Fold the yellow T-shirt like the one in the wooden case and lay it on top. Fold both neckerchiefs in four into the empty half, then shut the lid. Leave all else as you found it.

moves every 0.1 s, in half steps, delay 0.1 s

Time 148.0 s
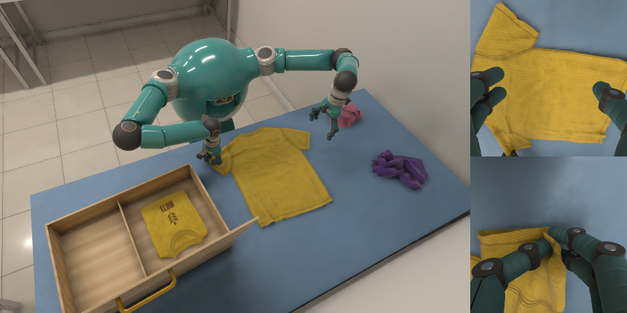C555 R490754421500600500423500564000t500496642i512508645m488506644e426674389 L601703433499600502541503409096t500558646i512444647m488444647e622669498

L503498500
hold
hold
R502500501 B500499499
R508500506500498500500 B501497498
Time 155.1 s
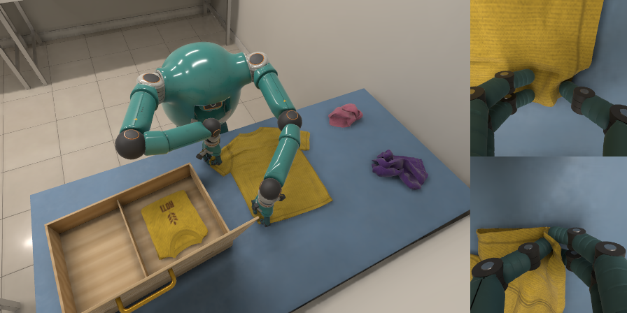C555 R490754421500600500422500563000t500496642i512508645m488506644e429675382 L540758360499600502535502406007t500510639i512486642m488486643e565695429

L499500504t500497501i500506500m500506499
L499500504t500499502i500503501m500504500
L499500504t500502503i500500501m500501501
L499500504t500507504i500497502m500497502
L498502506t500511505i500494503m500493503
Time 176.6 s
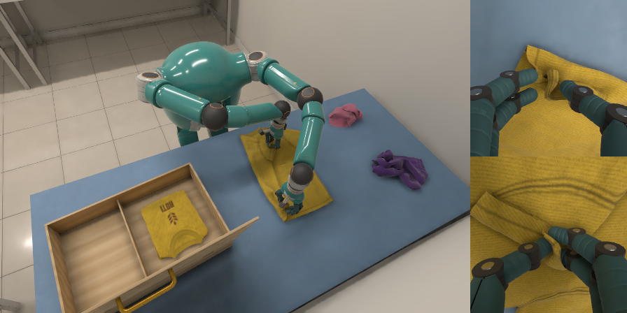C555 R559753447500600500465500594000t500496642i512508645m488506644e493676415 L565747366500600500426500568022t500520645i512481647m488481647e580674438

L502520504e502500501
L502520504
L502518504
L502512504
hold
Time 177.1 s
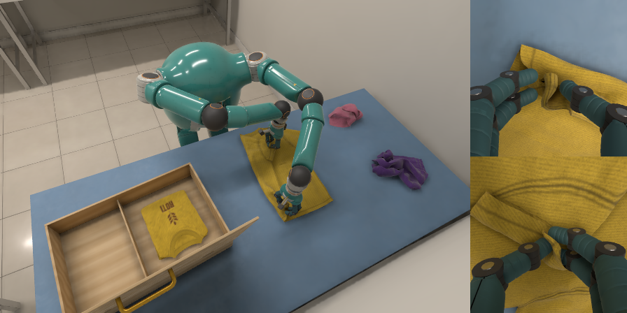C555 R559753447500600500465500594000t500496642i512508645m488506644e493677415 L565752368500600500426500568022t500520645i512481647m488481647e581675438

hold
Li500501500m500501500
Lt500495498i500505498m500505498
Lt500490497i500508497m500509497
Lt500488496i500510497m500510497
Lt500489496i500509497m500509497
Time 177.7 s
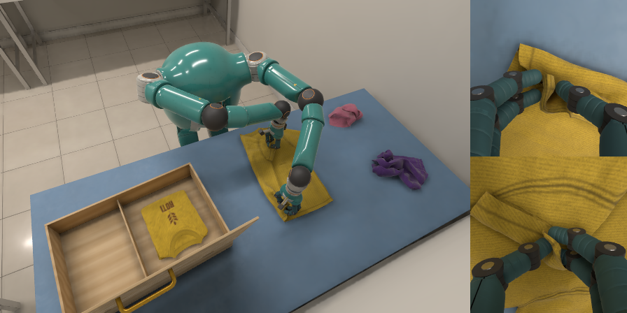C555 R559753447500600500465500594000t500496642i512508645m488506644e493677415 L565753368500600500426500568006t500512643i512488645m488488645e581675438

L500502500t500487494i500511496m500511496
Lt500489495i500510496m500510496
Li500508498
Lt500489495i500509497m500510496
Lt500484492i500513494m500514494
Lt500483490i500514493m500515493
L500502500t500482490i500515493m500516493
Lt500482489m500517492
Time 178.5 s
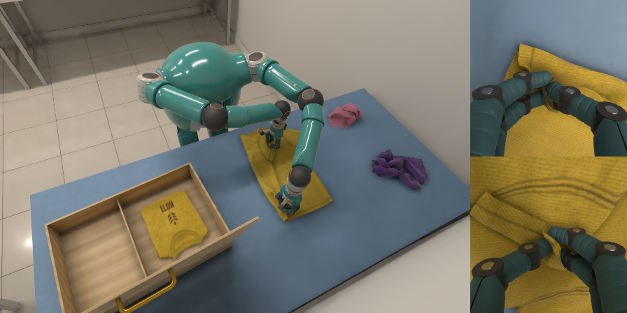C555 R559753447500600500465500594000t500496642i512508645m488506644e493677415 L565753368500600500426500568000t500505641i512495643m488494644e581675438

Lt500481489i500515493
Lm500517492
Li500515492
Lm500518491
Lt500480488i500516492
hold
R498498499 L498498499500498500500
R492486497 L497488498500488500500
R485470494 L495478497500476500500
R480464493 L493474495500470500500e490480497
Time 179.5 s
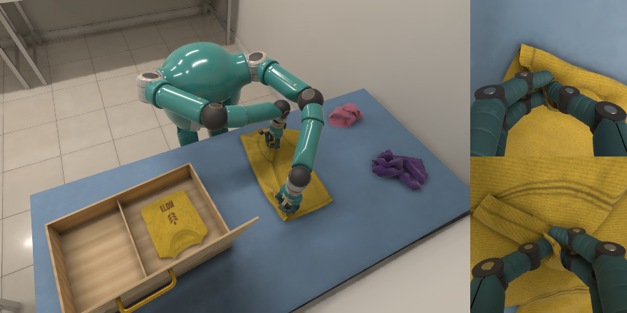C555 R557750447500600500465500594000t500496642i512508645m488506644e492674414 L565751367500600500420500561000t500505642i512496644m488494644e580674438

R479464492 L493474495500470500500e486478495
R479464492 L493472495500470500500e487474498
R479464492 L495472497500468500500e491482499
R473468490502498501500 L492478497502468501500
R468464487500494500500 L490474493500468500500
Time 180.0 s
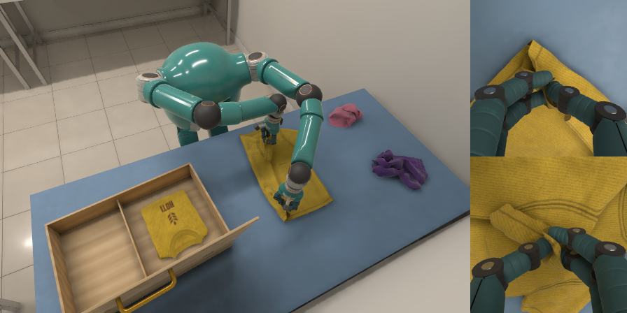C555 R551740444500600500465500593000t500496642i512508645m488506644e486668409 L563744366500600500406500535000t500505642i512496644m488494644e577669438

R463468486499494502500 L486478492500468500500
R463468486500494503500 L486478492500466500500
R463468486502494501500 L487480493500466500500
R462468485500492500500 L487480493500468500500m500518491
R463468486500492500500 L487478493502468501500
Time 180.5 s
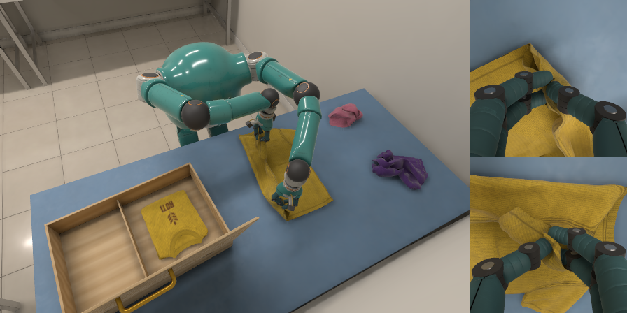C555 R540731440500600500458500591000t500496642i512508645m488506644e477662403 L559738364500600500400500504000t500505641i512496644m488494644e573666437

R467470488500494500500 L487478493502470501500
R479482492 L493488495500482500500
R492494497 L498496499
L500500500500498500500
hold
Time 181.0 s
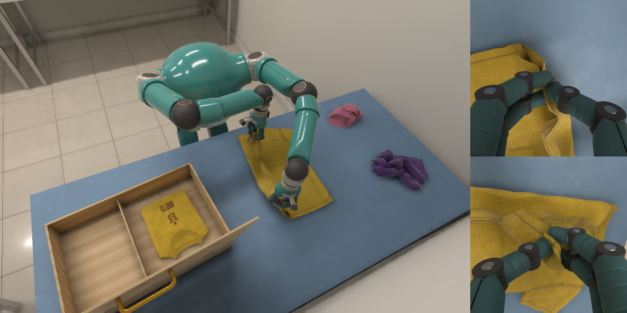C555 R536727439500600500456500590000t500496642i512508645m488506644e472659400 L558735363500600500401500490000t500505641i512496644m488494644e571665436

L500500500
hold
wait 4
R480500493501496498500 L489508492496494499500
R459500485502494497500e457494474 L478514482494490498500
R451500480502492494500e447490472 L472518477492488497500
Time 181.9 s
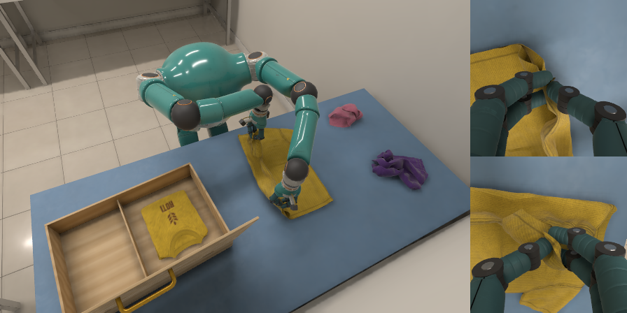C555 R533727438501600500454500589000t500496642i512508645m488506644e468659398 L556736362500600498401500487000t500505641i512496644m488494644e570666435

R452500481502492494500e448496473 L473518479492486497500
R453502483502492497500 L477518481492486497500
R453502483502492497500 L475518480491486499500
R451502482502492497500 L472518480491486499500
R451500482501492496500 L472518480492488497500
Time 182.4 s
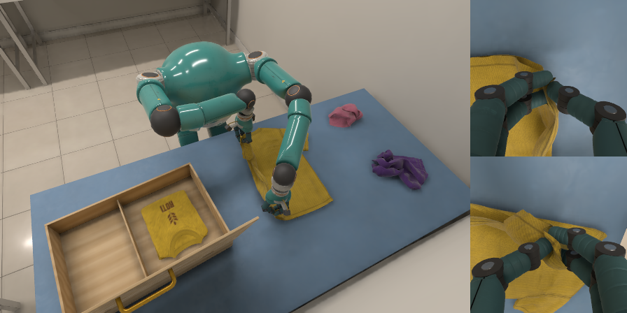C555 R520727433506600502448501585000t500496642i512508645m488506644e453659390 L549741356503600491403501474000t500505641i512496644m488494644e565668432

R454500482501492496500 L475516480492488497500
R454502482502492497500 L475518480494488498500
R453518483 L480524483496492499500
R460530487 L489526487
R492516497 L507510497498500503500
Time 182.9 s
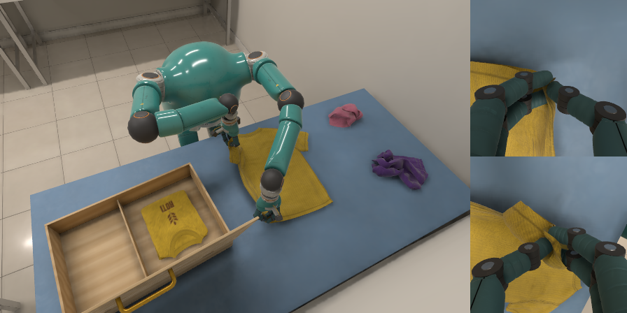C555 R507730428509600503443502582000t500496642i512508645m488506644e439662386 L543746351506599487406501465000t500505641i512496644m488494644e559672429

R526492509499502502500 L520490507497500505500
R543478516498504503500 L527478510497500505500
R543478519499504504500 L527478510498502506500
R541480515500504503500 L526478509497502508500
R540480513499504502500e542482520 L524478507497500508500m500518491
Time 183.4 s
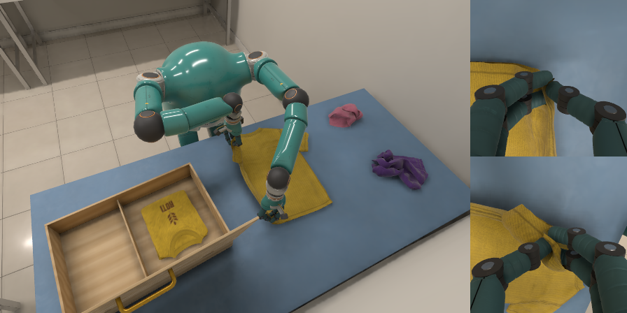C555 R514727431506600503445501584000t500496642i512508645m488506644e449660389 L548743353502599484406496466000t500505641i512496644m488494644e567668433

R541478515498504503500 L526478509498500506500
R542482517 L525482510498502506500
R543498516499504502500 L525492510497502508500
R541514515499506502500 L526504509495502511500
R541522515499508502500 L526512509495502511500
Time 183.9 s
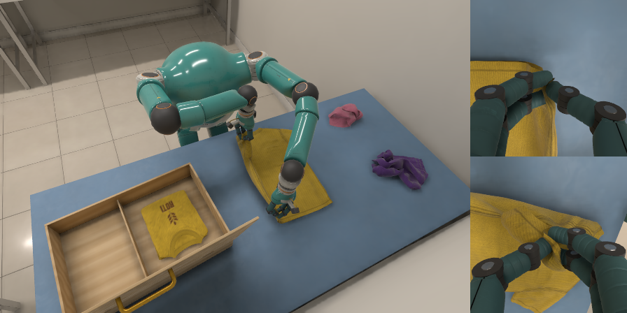C555 R526724435504600502448501586000t500496642i512508645m488506644e462658395 L555739355495598481406489467000t500505642i512496644m488495644e576667438

R543522516498506503500 L527512510495502511500
R544522517498506503500 L527512510493502513500
R544522517499506502500 L526510509493502513500e533508519
R543522516499506502500 L526510509496502512500e528508520
R541524515499508502500 L525510510495502511500
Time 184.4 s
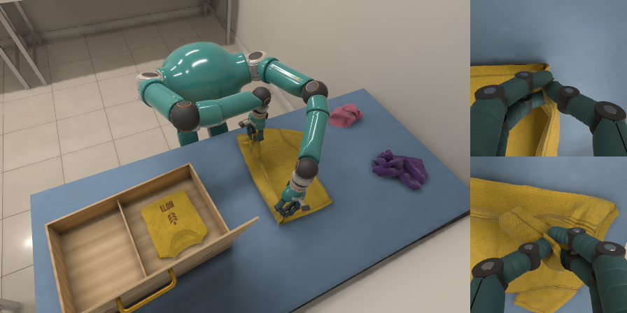C555 R537730439501600500454500589000t500496642i512508645m488506644e475661401 L562742357483596476407476470000t500505641i512496644m488495644e585669443

R535530513501508498500 L521518508495502511500
R529538511503506492500 L520520507496500509500
R525544510503506490500 L517522504496500509500
R523546509503506490500 L514522505496502509500
R525544510505506489500 L515524506496502509500
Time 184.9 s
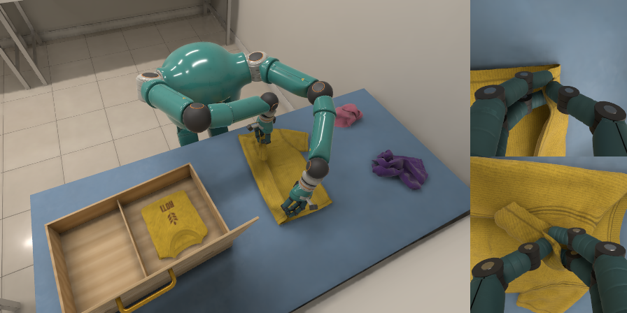C555 R546740443505600502460501591000t500496642i512508645m488506644e481668404 L567747359474593473410466472000t500505641i512496644m488494644e592675447

R525544510505506489500 L517524504496502509500
R526544509504506491500 L515524506496502509500
R524542507503506492500 L515522506497500508500
R515526506502504494500 L509514504497500505500i500516491
hold
